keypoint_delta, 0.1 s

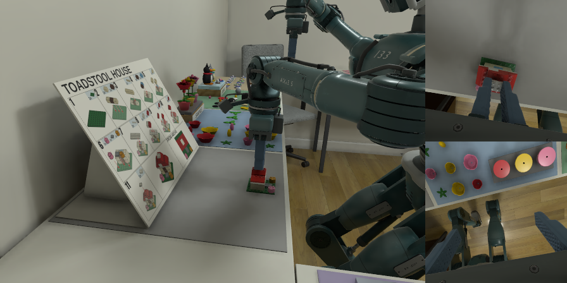R 266 106 1119, 0 100 0, 20 0 98, 110. L 112 301 679, 0 100 0, 22 0 98, 15. Base. Camera 363, 0 35 94, 100 -1 0

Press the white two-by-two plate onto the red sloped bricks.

R500500500 L501502500496500485502500514 B500500500
